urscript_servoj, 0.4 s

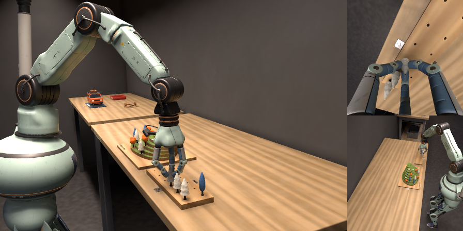R joints 52 43 89 6 45 -58, 332 -449 50, -1 0 -100, 100 2 -1, 14, tips 0 -15 145, 13 8 145, -13 7 145. Torso joints 305. Base. Camera 0 -1280 397, 38 91 -19, 92 -39 -4
servoj([0.9162, 0.7540, 1.5478, 0.1075, 0.7879, -1.0143])
rq_move(230)
set_thumb([0.000, -0.015, 0.145])
set_index([0.013, 0.008, 0.145])
set_middle([-0.013, 0.007, 0.145])
set_torso([0.305])
set_base([0.000, 0.000, 0.0000])

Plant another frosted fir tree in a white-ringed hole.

servoj([0.9045, 0.6413, 1.5642, 0.0975, 0.8804, -0.9800])
rq_move(254)
set_thumb([0.000, -0.007, 0.141])
set_index([0.002, 0.002, 0.140])
set_middle([-0.003, 0.002, 0.139])
